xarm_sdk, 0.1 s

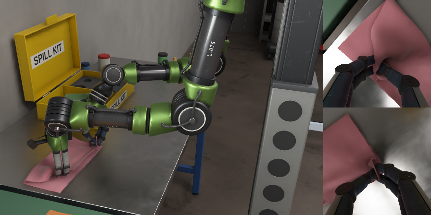R 484 80 31, 1 0 -100, -50 -87 0, 0, tips 0 -6 146, 12 4 147, -12 4 147. L 512 271 25, 0 -1 -100, 67 -74 0, 0, tips 0 6 145, 12 -7 147, -12 -9 146. Base. Camera -25 1137 713, 23 -87 -43, -96 -27 4
right.set_servo_cartesian([483.8, 80.3, 30.8, -179.7, -0.3, -30.0])
right.set_gripper_position(0)
right.move_thumb(0.0, -6.0, 146.3)
right.move_index(11.5, 3.9, 147.5)
right.move_middle(-11.5, 4.1, 147.1)
left.set_servo_cartesian([512.3, 270.8, 25.2, 179.8, 0.4, 42.2])
left.set_gripper_position(0)
left.move_thumb(0.0, 5.5, 145.3)
left.move_index(11.5, -6.9, 146.6)
left.move_middle(-11.5, -8.7, 146.4)
base.move(0.0, 0.0, 0.0)

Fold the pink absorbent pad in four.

right.set_servo_cartesian([484.9, 78.0, 23.1, -179.9, -0.4, -30.0])
right.move_thumb(0.0, 21.4, 129.4)
right.move_index(11.5, -18.2, 135.3)
right.move_middle(-11.5, -17.9, 135.2)
left.set_servo_cartesian([518.3, 269.9, 18.4, 179.8, 0.1, 42.1])
left.move_thumb(0.0, -19.8, 129.4)
left.move_index(11.5, 13.1, 136.4)
left.move_middle(-11.5, 11.0, 137.1)
